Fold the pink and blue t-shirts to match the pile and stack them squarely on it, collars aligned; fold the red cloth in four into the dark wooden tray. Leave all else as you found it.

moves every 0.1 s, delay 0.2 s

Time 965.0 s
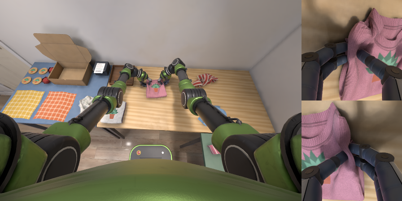C563 R526706396493600500599507507000t500487644i512503646m488503646e551624315 L491708395533595501594468508012t500516646i512487646m488488646e450622316 E500563

Lt500494499i500503501m500504500
Lt500499499i500503501m500505500
Lt500499499i500504500m500506500
Li500505500
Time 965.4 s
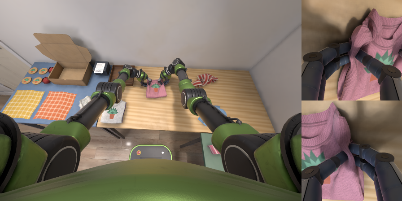C563 R526706396493600500599507507000t500487644i512503646m488503646e551624315 L492708395538593501592462508004t500513647i512491646m488491647e449618319 E500563

Li500505500m500506499
Li500505500m500506499
Lt500497499i500506500
Lt500485494i500509496m500511495e501485511
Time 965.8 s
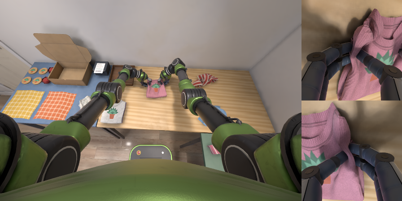C563 R526706396493600500599507507000t500487644i512503646m488503646e551624315 L492708395538592501592462508003t500515646i512494647m488495647e449618319 E500563

Lt500474486i500517490m500519489
Lt500466480i500522486m500525485
hold
Lt500468482m500524486
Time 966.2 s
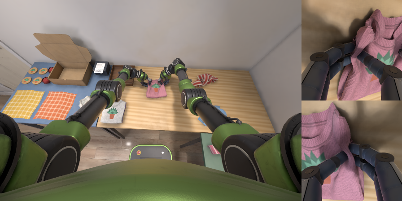C563 R526706396493600500599507507000t500487644i512503646m488503646e551624315 L492709395539592501592461508001t500515646i512497647m488497647e450615321 E500563

hold
hold
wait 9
R500497498 L500498496501500501500e500521486
R500494497502501501500 L501495495502501502500e500537471
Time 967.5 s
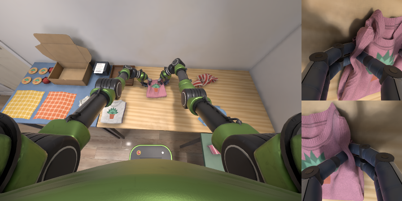C563 R526706396493600500599507507000t500487644i512503646m488503646e551624315 L492709395538592501592462508000t500514645i512497646m488497647e450614322 E500563

R500491495504501502500 L501491493504501504500t500469482
R501489492505501503500 L501485490505501505500
R501486492506501503500 L501482489506501506500
R501485491506501503500 L501481490506501507500
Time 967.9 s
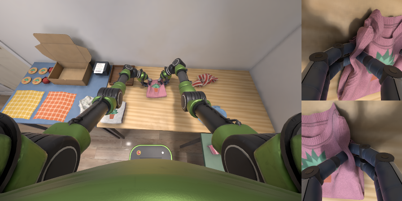C563 R526705395491600502599508507000t500487644i512503646m488503646e552627312 L492707394536593503593464506000t500513645i512497646m488497647e450623314 E500563

R501486492506501503500 L501481491507501507500
R501486492506501503500 L501482492507501507500
R501488493505501503500 L501484493506501506500
R501490493504501502500 L501487494504501504500
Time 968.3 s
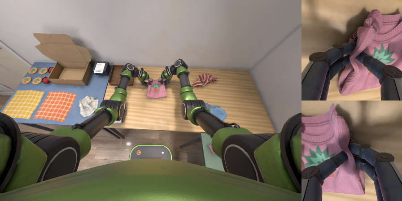C563 R526700393488599509599511506000t500487644i512502646m488503646e553634304 L493701392529595509596471503000t500513645i512497646m488497647e450634303 E500563

hold
L499496498501500501500
L499498499
hold
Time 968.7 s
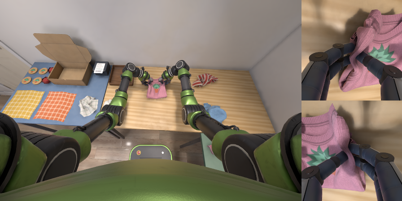C563 R526697392486598513599513506000t500487644i512502646m488503646e553638299 L493698391525596513597475501000t500513645i512497646m488497647e451638298 E500563

hold
hold
R500494494502501501500 L500494494502501501500
R499488489504501501500 L500488490504501501500
R499480481506502502500 L500479483507501502500
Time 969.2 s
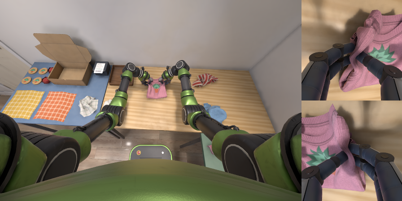C563 R526697392486598513599513506000t500487644i512502646m488503646e553638298 L493698391524596513597475501000t500513645i512497646m488497647e451638297 E500563

R499473475508502503500 L499472477509502503500
R498469471509502503500 L499468473510502503500
R498468469509502503500 L498468471510502503500
R497468469508502502500 L498468471509502502500
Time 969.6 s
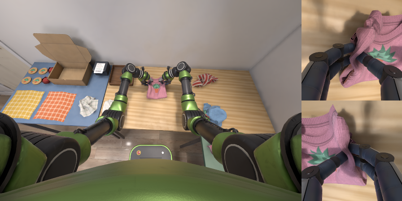C563 R526692387485597519599515505000t500487644i512502646m488503646e554643290 L493693387523596519597477498000t500513645i512497646m488497647e450643290 E500563

R496469469507502501500 L496469472508502501500
R495469469506501501500 L495469472507502501500
R494470468506501501500 L494470471507502500500
R493471467506501501500 L494471469507502501500
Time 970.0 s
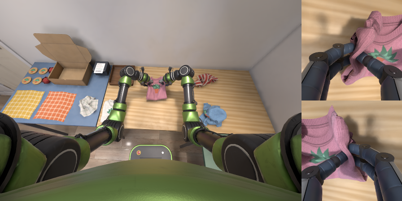C563 R525682378483594529598517504000t500487644i512502646m488503646e554649278 L492682378521594529598480494000t500513645i512497646m488497647e449648279 E500563

R493473467506502501500 L493473468507502501500
R493474466506502501500 L493475467506502501500
R493476465505502501500 L493476467506502500500
R492477463505502501500 L492477466506502500500
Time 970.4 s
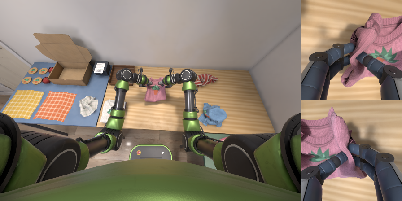C563 R524673368482592535598517504000t500488644i512502646m488503646e554652267 L490673369521591536598482490000t500513645i512497646m488497647e448651270 E500563

R491478462505501501500 L492479465505502501500
R491480461505501501500 L491480464505501501500
R491481462505501500500 L491482464505501501500
R492485467504501500500 L492485467504501500500
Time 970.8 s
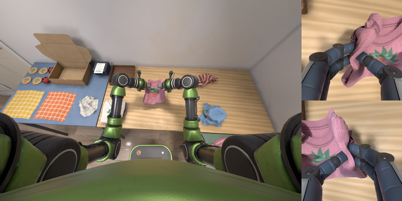C563 R521665357482589541598518502000t500488644i512502646m488503646e554654256 L488665359521589541598483487000t500513645i512497646m488497647e446654260 E500563

R493488473503501500500 L494488474504501500500
R496493483 L496493483502501500500
R498497491
hold
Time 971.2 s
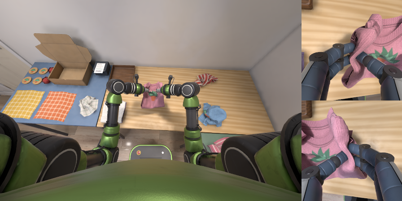C563 R519660347483587546598518502000t500488644i512502646m488503646e554655246 L485660349521587546598484485000t500513645i512497646m488497647e445655250 E500563

hold
hold
hold
hold
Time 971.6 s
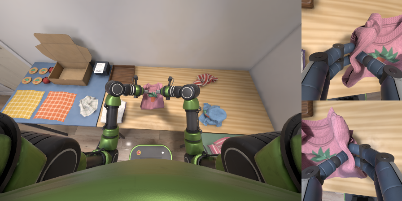C563 R518660345483587546598518502000t500488644i512502646m488503646e555655244 L485660347521586546598485484000t500513645i512497646m488497647e444655248 E500563

hold
hold
R500500499
hold
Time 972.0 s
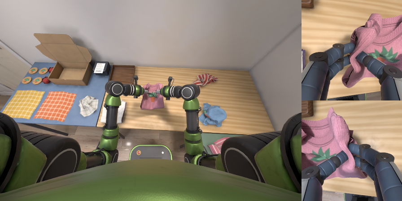C563 R518659345483587546598518502000t500488644i512502646m488503646e555655244 L485660347521586546598485484000t500513645i512497646m488497647e444655248 E500563

hold
B499502500
B496510500
L500499499 B492520500
B487532500
R495498497 B483541501
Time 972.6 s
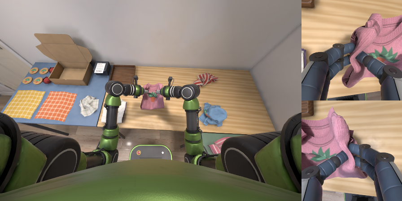C563 R517660344482587546598519502000t500488644i512502646m488503646e554655243 L484660346520586546598485485000t500513645i512497646m488497647e444655248 E500563

B479550501
B477556501
B475562500
B474564500
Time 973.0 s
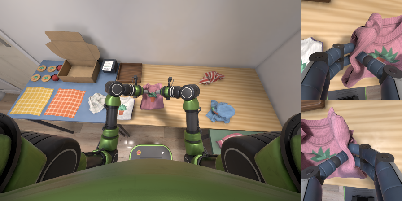C563 R518660344483587546598518502000t500488644i512502646m488503646e557655244 L484660346521586546598485485000t500513645i512497646m488497647e447655249 E500563

B473565500
B474563501
B475560501
B477555501
